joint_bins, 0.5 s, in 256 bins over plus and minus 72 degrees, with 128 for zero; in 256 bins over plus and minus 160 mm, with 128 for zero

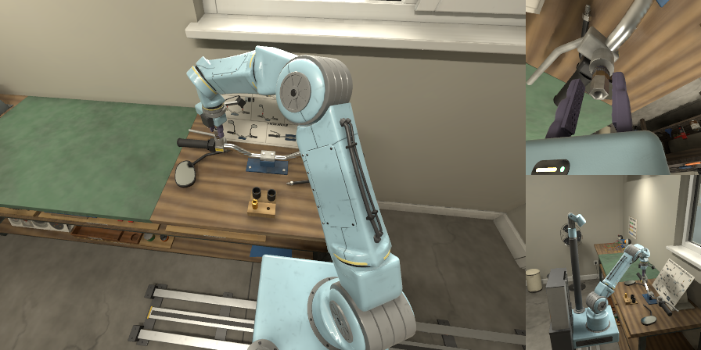R joints -25 45 30 75 -45 78 -110, 516 398 156, 0 -1 -100, -58 -81 0, 35. Torso joints 490. Base. Camera 12 193 647, 58 7 -81, 12 -99 0

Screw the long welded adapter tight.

129 129 131 127 126 129 111 123 128 128 128 128
